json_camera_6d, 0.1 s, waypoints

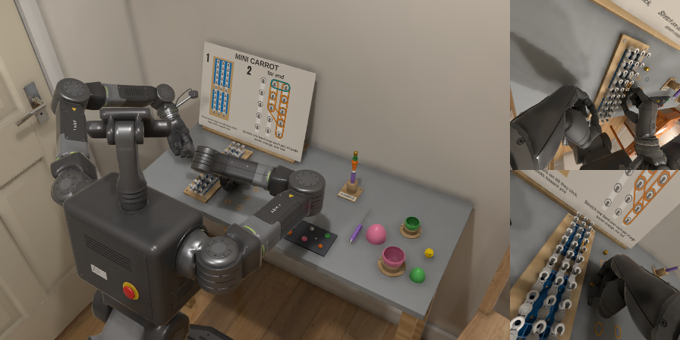R -66 53 1604, 6 72 69, 69 -52 50, 0, tips 17 37 107, 19 55 108, 6 43 74, -10 40 66, -21 39 59. L -198 -52 1616, 41 65 -64, -15 -65 -75, 0, tips 17 -40 106, 19 -51 107, 6 -44 68, -10 -41 61, -22 -40 55. Base. Camera 1132, -5 -73 -69
{"right": {"position": [-0.066, 0.053, 1.604], "rotation": [-0.721, -0.447, 0.530, 0.691, -0.525, 0.497], "gripper": 0.000, "thumb": [0.017, 0.037, 0.107], "index": [0.019, 0.055, 0.108], "middle": [0.006, 0.043, 0.074], "ring": [-0.010, 0.040, 0.066], "little": [-0.021, 0.039, 0.059]}, "left": {"position": [-0.198, -0.052, 1.616], "rotation": [0.899, -0.404, 0.169, -0.151, -0.648, -0.746], "gripper": 0.000, "thumb": [0.017, -0.040, 0.106], "index": [0.019, -0.051, 0.107], "middle": [0.006, -0.044, 0.068], "ring": [-0.010, -0.041, 0.061], "little": [-0.022, -0.040, 0.055]}, "base": [0.000, 0.000, 0.000]}

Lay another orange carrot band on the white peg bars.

{"right": {"position": [-0.066, 0.052, 1.605], "rotation": [-0.720, -0.448, 0.530, 0.691, -0.526, 0.496], "gripper": 0.000, "thumb": [0.018, 0.043, 0.107], "index": [0.020, 0.047, 0.107], "middle": [0.006, 0.044, 0.074], "ring": [-0.010, 0.040, 0.066], "little": [-0.021, 0.040, 0.059]}, "left": {"position": [-0.198, -0.052, 1.616], "rotation": [0.899, -0.404, 0.169, -0.151, -0.648, -0.746], "gripper": 0.000, "thumb": [0.017, -0.041, 0.105], "index": [0.020, -0.050, 0.107], "middle": [0.006, -0.044, 0.069], "ring": [-0.010, -0.041, 0.061], "little": [-0.021, -0.040, 0.055]}, "base": [0.000, 0.001, 0.000]}
